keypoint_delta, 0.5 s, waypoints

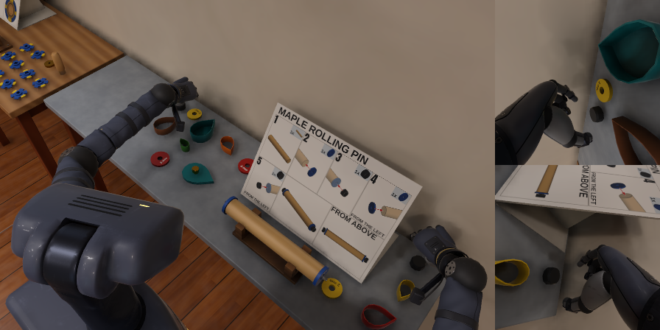R 456 923 500, 43 86 29, -45 -7 89, 45, tips 15 6 124, 15 88 125, 6 44 74, -10 40 66, -22 39 59. L -225 928 1083, -38 72 58, -84 -1 -55, 45, tips 15 -6 124, 15 -88 125, 6 -44 74, -10 -41 66, -21 -39 60. Base. Camera 1795, 0 76 65, 100 0 0

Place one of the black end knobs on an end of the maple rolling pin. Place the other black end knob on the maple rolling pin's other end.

R493523499521482517514491503t500500500i500500500m500500499r500500500l500500500 L496515512498494506498493506t500500500i500500500m500500499l500500500 B500500500
